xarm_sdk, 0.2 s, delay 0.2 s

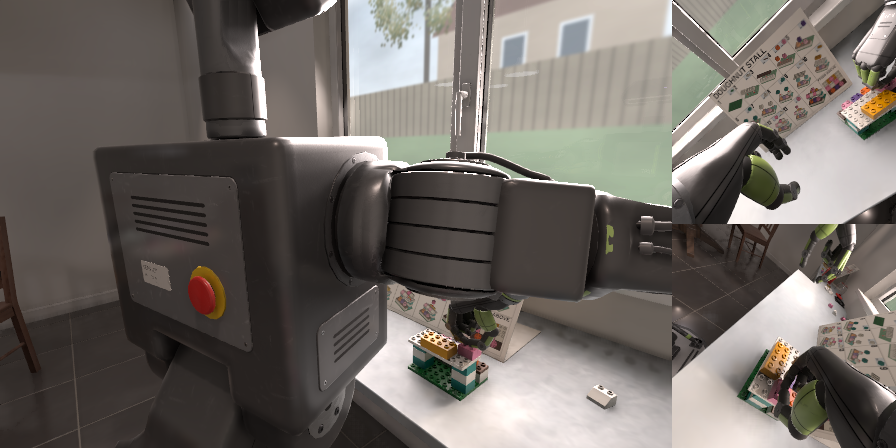R 392 -163 847, -2 -1 -100, 31 95 -2, 0, tips 18 38 105, 20 50 105, 6 43 74, -10 41 66, -21 39 60. L 402 105 947, 0 0 -100, -94 34 0, 40, tips 15 -19 125, 24 -74 126, 6 -74 125, -10 -40 66, -21 -39 59. Base. Camera -236 -300 1234, 80 56 -22, 56 -82 -3
right.set_servo_cartesian([391.9, -162.8, 847.0, -178.8, -1.0, 162.1])
right.set_gripper_position(0)
right.move_thumb(17.7, 38.2, 104.7)
right.move_index(19.9, 49.7, 104.8)
right.move_middle(6.4, 43.3, 74.0)
right.move_ring(-9.8, 40.6, 65.8)
right.move_little(-21.3, 38.9, 59.6)
left.set_servo_cartesian([402.1, 104.8, 947.0, 179.9, 0.0, -110.1])
left.set_gripper_position(356)
left.move_thumb(14.9, -18.9, 124.5)
left.move_index(23.7, -73.8, 125.6)
left.move_middle(5.9, -74.3, 125.2)
left.move_ring(-9.7, -39.8, 65.7)
left.move_little(-21.0, -39.1, 59.1)
base.move(0.0, 0.0, 0.0)

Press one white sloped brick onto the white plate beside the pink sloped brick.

right.set_servo_cartesian([392.6, -163.4, 854.9, -179.5, -0.2, 162.1])
right.set_gripper_position(2)
right.move_thumb(17.6, 34.5, 106.2)
right.move_index(18.6, 56.9, 107.6)
right.move_middle(6.3, 43.4, 74.1)
right.move_little(-21.0, 38.9, 59.7)
left.set_servo_cartesian([405.5, 104.1, 946.2, 179.8, 0.0, -110.1])
left.set_gripper_position(355)
left.move_thumb(14.9, -18.8, 124.7)
left.move_index(23.7, -74.0, 125.8)
left.move_middle(5.9, -73.8, 124.8)
left.move_little(-21.2, -39.1, 59.0)
base.move(0.1, 0.0, 0.0)
